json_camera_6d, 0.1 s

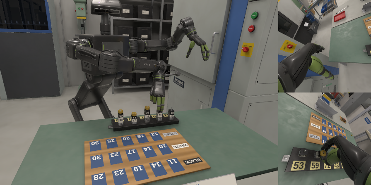R 110 80 907, -2 94 34, -9 33 -94, 21, tips 13 27 124, 24 63 125, 6 64 125, -10 43 56, -22 42 51. L 349 -217 1050, -4 94 34, -71 -26 65, 96, tips 15 12 123, 21 -106 124, 4 -106 125, -13 -107 122, -28 -104 102. Base. Camera 480, 3 -94 -34
{"right": {"position": [0.110, 0.080, 0.907], "rotation": [0.995, 0.054, -0.080, -0.093, 0.333, -0.938], "gripper": 0.021, "thumb": [0.013, 0.027, 0.124], "index": [0.024, 0.063, 0.125], "middle": [0.006, 0.064, 0.125], "ring": [-0.010, 0.043, 0.056], "little": [-0.022, 0.042, 0.051]}, "left": {"position": [0.349, -0.217, 1.050], "rotation": [-0.704, 0.218, -0.676, -0.710, -0.263, 0.654], "gripper": 0.096, "thumb": [0.015, 0.012, 0.123], "index": [0.021, -0.106, 0.124], "middle": [0.004, -0.106, 0.125], "ring": [-0.013, -0.107, 0.122], "little": [-0.028, -0.104, 0.102]}, "base": [0.000, 0.000, 0.000]}

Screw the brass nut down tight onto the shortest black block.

{"right": {"position": [0.111, 0.081, 0.906], "rotation": [0.995, -0.009, 0.099, 0.096, 0.339, -0.936], "gripper": 0.029, "thumb": [0.014, 0.022, 0.124], "index": [0.024, 0.070, 0.125], "middle": [0.006, 0.069, 0.125], "ring": [-0.010, 0.042, 0.056], "little": [-0.022, 0.042, 0.051]}, "left": {"position": [0.349, -0.217, 1.050], "rotation": [-0.704, 0.219, -0.676, -0.709, -0.263, 0.654], "gripper": 0.096, "thumb": [0.015, 0.012, 0.123], "index": [0.021, -0.106, 0.124], "middle": [0.004, -0.106, 0.125], "ring": [-0.013, -0.107, 0.122], "little": [-0.028, -0.104, 0.102]}, "base": [0.000, 0.000, 0.000]}
